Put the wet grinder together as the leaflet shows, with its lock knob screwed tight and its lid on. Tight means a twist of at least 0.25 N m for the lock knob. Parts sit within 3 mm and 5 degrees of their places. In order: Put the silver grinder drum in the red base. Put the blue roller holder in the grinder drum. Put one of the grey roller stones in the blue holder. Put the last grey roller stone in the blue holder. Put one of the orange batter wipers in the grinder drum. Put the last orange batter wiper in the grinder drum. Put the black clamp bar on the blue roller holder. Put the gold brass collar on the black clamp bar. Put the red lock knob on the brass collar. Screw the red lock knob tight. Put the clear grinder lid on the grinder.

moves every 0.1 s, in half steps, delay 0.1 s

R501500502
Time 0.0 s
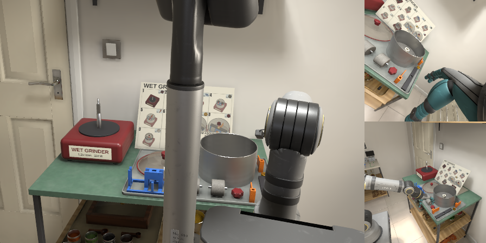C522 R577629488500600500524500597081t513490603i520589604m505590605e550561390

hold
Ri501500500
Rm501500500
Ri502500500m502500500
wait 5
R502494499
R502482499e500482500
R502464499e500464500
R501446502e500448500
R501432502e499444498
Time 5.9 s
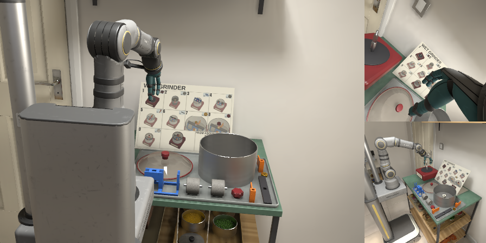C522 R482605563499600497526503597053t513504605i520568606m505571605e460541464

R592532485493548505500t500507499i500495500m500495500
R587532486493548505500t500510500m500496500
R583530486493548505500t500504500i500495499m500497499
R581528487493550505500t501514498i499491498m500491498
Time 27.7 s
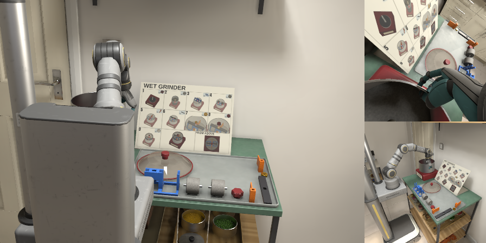C522 R445635596451583525580554476001t515538599i526549602m501554601e450561512

hold
R503500501503500505500t503515492i494490496m502489496
Rt500502500i499499500m500499500
Rt500499500i500501500m500501500
Rt500499500i501502500m500502500
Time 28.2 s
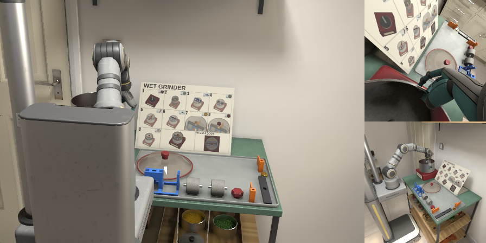C522 R445635596451583526581554477004t514536600i526550603m500554601e450561512

R503500498t500499499m500502500
R503500498t500498500i501502500m499503501
Rt499483503i500510501m501511503
Rt499474504i497517502m502516503
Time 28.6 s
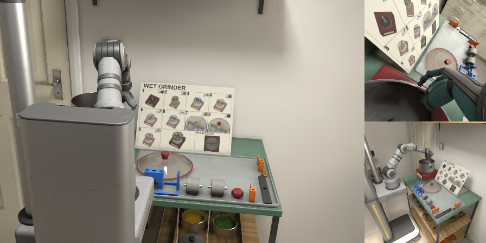C522 R445635596450582527580556477009t514533600i527553603m500557601e451561511

Rt500469503i496519502m502520503
Rt500476502i495520502m503519502
Rt500484501i498519500m503515500
Rt500490500i497512500m503511500
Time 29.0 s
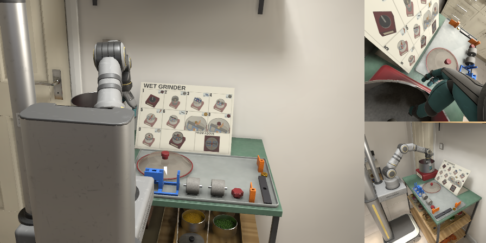C522 R445635596449582527579556477066t514501605i523577606m503581605e451560511

Rt499491499i497506500
Ri497502500
Ri499502499
Rm500501500
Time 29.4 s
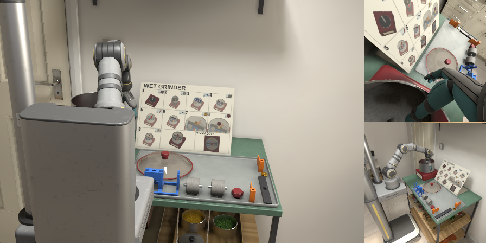C522 R445635596449582527579556477081t513491604i520587605m505589605e451560511

R502498499499500498500t500507501i500497500m500496500
R500498500498500497500t500513501i500492500m500490500
R500498500496500491500t500515501i500491500m500488500
R498498501493502483500t500512500m500488500
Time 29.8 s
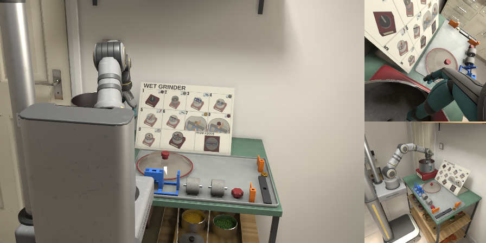C522 R445635596450583526580555476069t513499605i520579607m505582605e451561511

R498498501491502477500t500510500i500493499m500488500
R497496502489502471500t500506500i500491499m500490500
R497494502490502468500t500504500i500496500m500495500
R497490502490504468500i500496500m500497500
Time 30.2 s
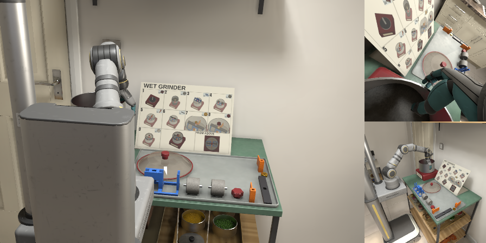C522 R445635596461589522586544473046t513510605i520569605m505569605e447563513

R496484501491504472500t500506499m500497499
R497476499492502479500t500499500i500499500m500499500
R497466499494502485500t500499500i500499500
R498456501t500498500
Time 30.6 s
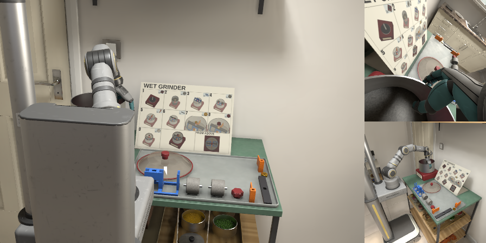C522 R445632596475595518591530470041t513513604i520567605m505567605e443568516

R498444501
R498434501
R500428500500498500500
R503426501500496500500
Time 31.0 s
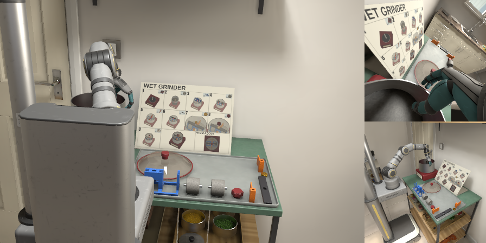C522 R444624596478596517591527469043t513512604i520567605m505567605e442568516

R515430504499490498500
R538438513498480497500
R564452522497470495500
R589470526495462493500
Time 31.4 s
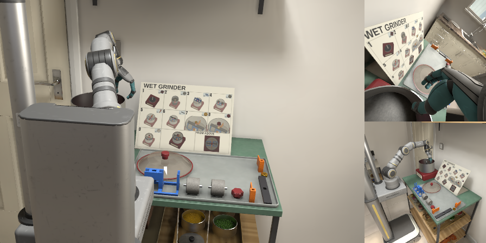C522 R447613597478596515594526475043t513512604i520567605m505567605e444568516

R603490526496458491500
R612508522496454491500
R615520518498452490500
R613528512499452491500
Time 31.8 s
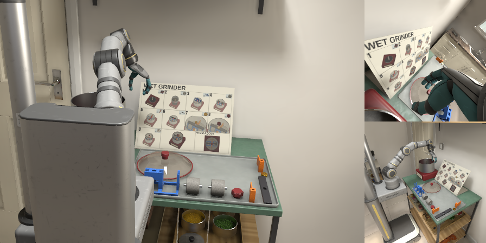C522 R463612601479597508598521497043t513512604i520567605m505567605e449567517

R608530505499452491500
R604532496499452491500
R601534488500452490500
R597536479502452492500
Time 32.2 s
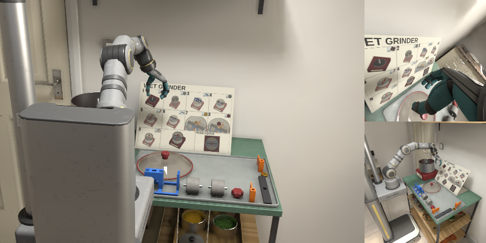C522 R480617601483598502596517523043t513512604i520567605m505567605e455563514

R593536469502452492500
R589538456502454492500
R583540445502454492500
R576544428504452492500
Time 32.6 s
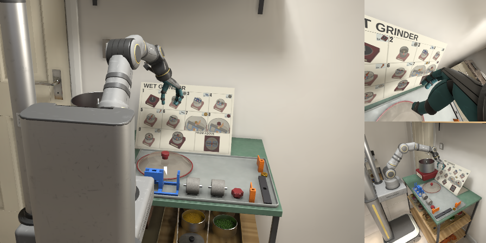C522 R495623596487599498587512547043t513512604i520567605m505567605e461557508

R569546413504452492500
R562548396503454493500
R551548384503458493500
R538546376504462495500
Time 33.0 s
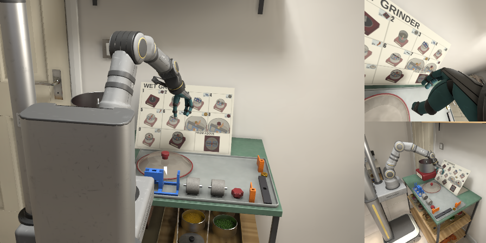C522 R506630582492600497573508568043t513512604i520567605m505567605e466551498

R526544370502466496500
R515542368502472496500
R508540371501476497500
R502534384501482497500
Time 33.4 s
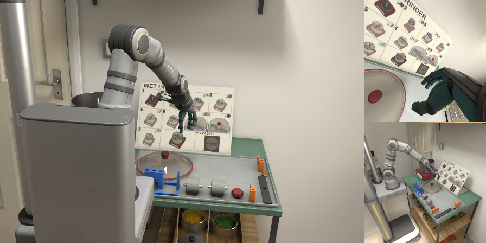C522 R510637562495600498559505581043t513512604i520567605m505567605e468545485

R499528401501486497500
R500520422499490498500
R499516442499492498500
R500510466
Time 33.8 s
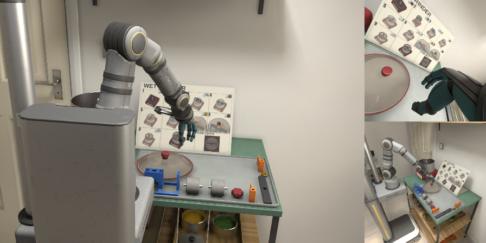C522 R510641546496600499553503585043t513512604i520567605m505567605e467542476

R500506483
hold
hold
hold
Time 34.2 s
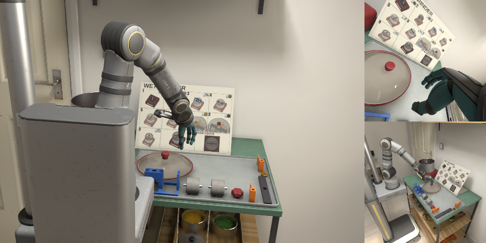C522 R510642543497600498551503586043t513512604i520567605m505567605e466542474

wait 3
R504500502
R507500503
hold
R506500501
hold
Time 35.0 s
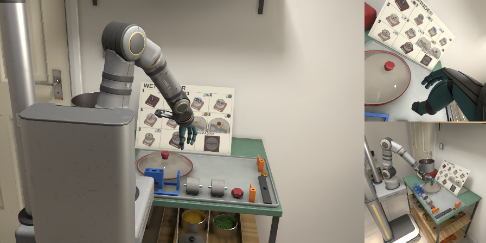C522 R510642543496600498551503586043t513512604i520567605m505567605e467542474

hold
hold
B500502500
B500510500
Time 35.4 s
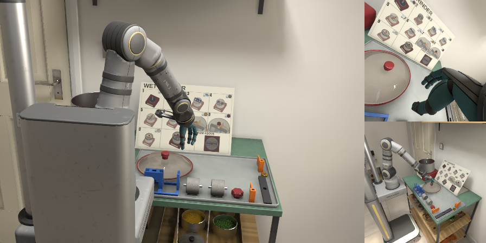C522 R511642543496600498551503586043t513512604i520567605m505567605e467542474

B499523500
R496500501500500500500 B499538500
B499550499
B499558499
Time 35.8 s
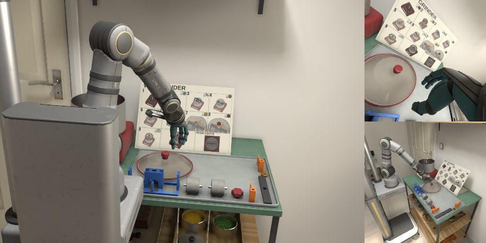C522 R500643544496600498551504586043t513512604i520567605m505567605e458542474

B499561499
B498560500
B498555500
R501500502 B499547500
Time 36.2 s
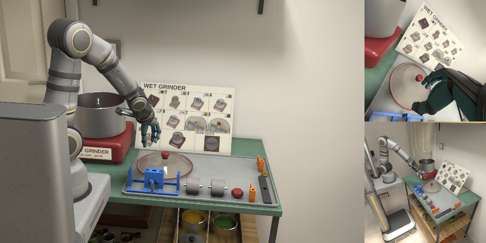C522 R474643545496600498551504586043t513512604i520567605m505567605e433542476

B500535499
B500520499
hold
R507500500
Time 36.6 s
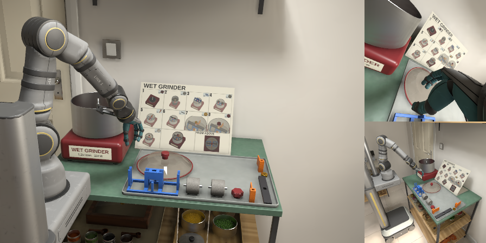C522 R461643546496600498552503586043t513512604i520567605m505567605e418542477

hold
hold
R505482497500498500500
R514466488499494498500
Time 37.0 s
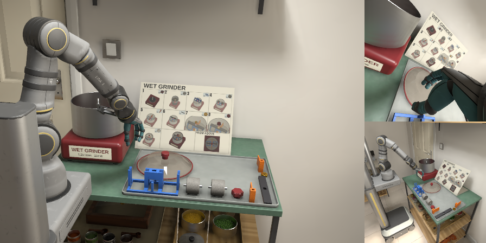C522 R462643546496600498552504586043t513512604i520567605m505567605e418542477

R529460475499486498500
R541470464499476496500
R555496457500466493500
R560524453502460492500
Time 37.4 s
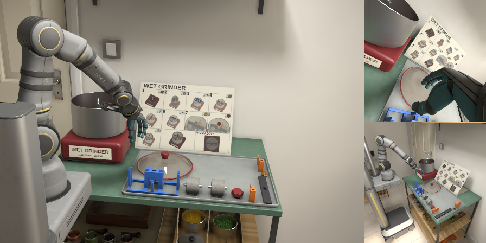C522 R466637542498600497544503590043t513512604i520567605m505567605e416542475

R563544451502458492500
R563552451502460492500
R560552453502462492500
R554548458500468493500
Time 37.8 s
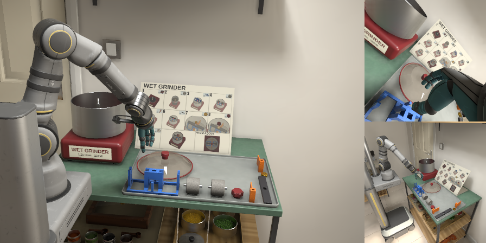C522 R476644534502600498524501597043t513512604i520567605m505567605e423543476

R544540465501476494500
R535532473501482497500
R522520482
hold
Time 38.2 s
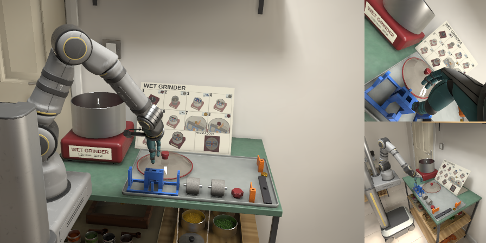C522 R483650529505600499511500599043t513512604i520567605m505567605e433546476

hold
hold
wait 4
R495510503501500504500
R492524503501500509500
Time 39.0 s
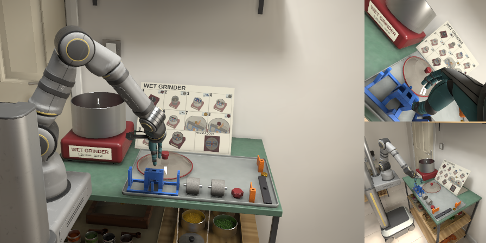C522 R484651528505600499509500600043t513512604i520567605m505567605e435547476

R491544501501498509500
R494558502
R497560502
R498556501499500503500
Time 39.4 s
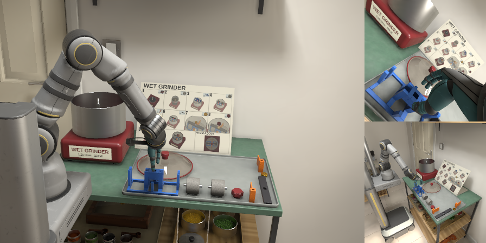C522 R483657528501600500509500600043t513512604i520567605m505567605e440549477

R500544500
R500532500
hold
hold
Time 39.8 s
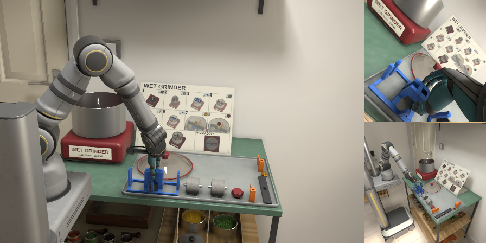C522 R483664528500600500509500600043t513512604i520567605m505567605e446553478

hold
hold
Rt500503500i500497500m500497500
Rt500505500i500495500m500495500
Rt500505500i500495500m500495500
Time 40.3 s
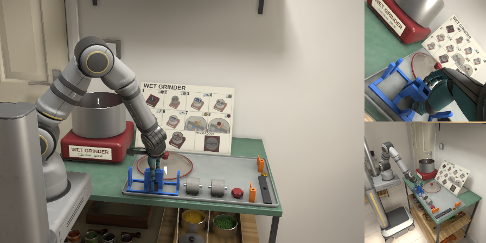C522 R483665528500600500509500600040t513513604i520565606m505565605e447554478

Rt500504500i500495500m500495500
Rt500504500i500495500m500495500
Rt500504500i500494500m500495500
Rt500504500i500494500m500495500
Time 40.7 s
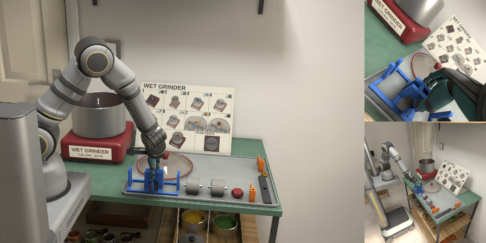C522 R483665528500600500509500600028t513518604i520559606m505559605e447554478

Rt500504500i500494500m500495500
Ri500498499m500498499
Rt501511497i499495498m500496498
Rt502519495i499492497m500493497
Rt502519494i499491497m500492497
Rt501519494i499489497m500491496
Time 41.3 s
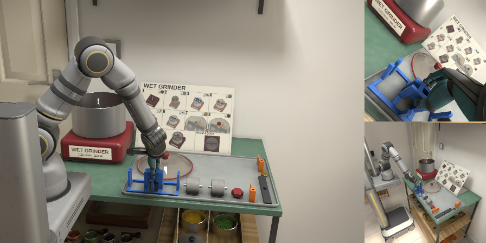C522 R483665528500600500509500600023t513520604i520556605m505556605e447554478

hold
Rm499491497
hold
hold
R500486500
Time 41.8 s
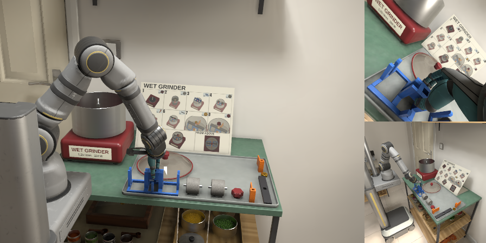C522 R483665528500600500509500600023t513521604i520556605m505556605e447554478

R499470503
R494448509
R485432517
R471414532
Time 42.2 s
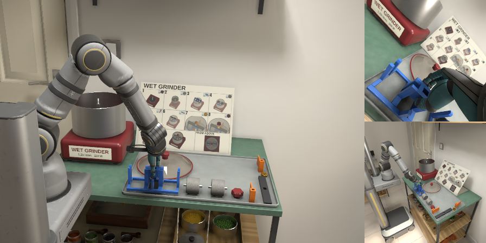C522 R483661528500600500509500600023t512521604i520556605m505556605e444552478

R460404547
R449394560
R444388566500500500500
R441384570t503519494
